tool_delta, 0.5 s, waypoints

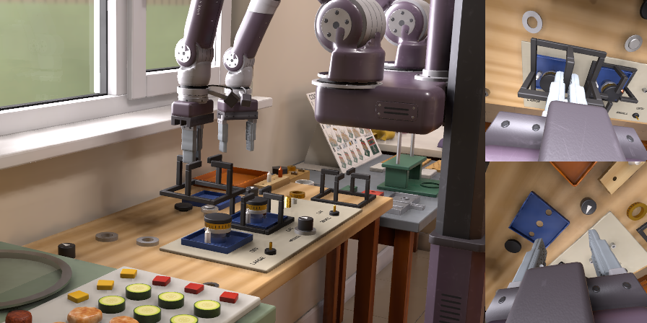R -4 372 1964, 0 100 -1, 91 0 41, 65. L -99 335 1630, -1 100 0, 48 0 88, 10. Base. Camera 514, 1 21 98, 100 -3 0

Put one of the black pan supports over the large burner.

R500500500500500500500 L448473566500498500491 B500500500
